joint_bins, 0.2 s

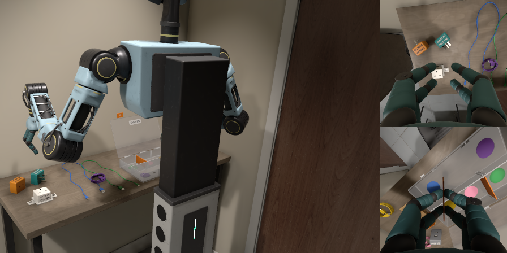R joints -18 26 -18 128 18 -101 -29, 289 -207 862, 1 0 -100, 53 85 0, 0, tips 19 -6 130, 19 6 130, -19 6 131, -19 -6 130. L joints -2 24 8 117 26 -115 94, 375 344 934, 0 0 -100, 0 -100 0, 26, tips 19 21 131, 19 -21 131, -19 -21 131, -19 21 131. Torso joints 810. Base. Camera -855 647 1465, 72 -61 -33, -62 -78 8

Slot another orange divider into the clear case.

139 128 104 126 124 124 113 0 128 128 128 128 128 128 128 128 128 128 128 128 128 128 128 128 128 128 128 60 128 128 128 128 128 128 128 128 128 128 128 128 128 128 128 128
